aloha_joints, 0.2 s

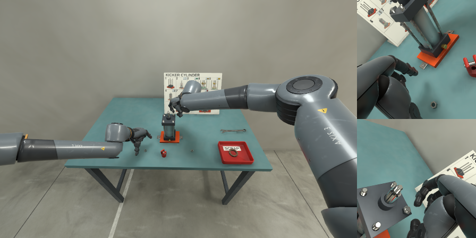R joints 95 36 -105 79 81 -32 42, 703 13 163, 0 1 -100, 85 53 0, 11, tips 17 27 108, 26 66 109, 6 43 75, -13 40 66. L joints 72 75 -105 114 29 -29 74, 566 194 63, 0 0 -100, -93 36 0, 70, tips 16 13 122, 29 -104 124, 6 -44 75, -13 -41 66. Torso joints 673. Base. Head 0 42. Camera 134 0 635, 74 0 -67, 0 -100 0
[1.252, 1.305, -1.835, 1.993, 0.514, -0.509, 1.290, 0.73, 0.016, 0.013, 0.122, 0.029, -0.104, 0.124, 0.006, -0.044, 0.075, -0.013, -0.041, 0.066, 1.660, 0.634, -1.826, 1.382, 1.409, -0.554, 0.736, 0.12, 0.017, 0.027, 0.108, 0.026, 0.066, 0.109, 0.006, 0.043, 0.075, -0.013, 0.040, 0.066, 0.673, 0.000, 0.000, 0.000, 0.001, 0.733]

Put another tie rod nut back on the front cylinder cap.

[1.207, 1.283, -1.820, 1.962, 0.471, -0.500, 1.311, 0.53, 0.016, -0.004, 0.122, 0.028, -0.093, 0.125, 0.006, -0.044, 0.075, -0.013, -0.040, 0.066, 1.660, 0.632, -1.826, 1.380, 1.411, -0.554, 0.735, 0.12, 0.017, 0.027, 0.108, 0.026, 0.066, 0.109, 0.006, 0.044, 0.075, -0.013, 0.040, 0.066, 0.673, 0.000, 0.000, 0.000, 0.002, 0.733]
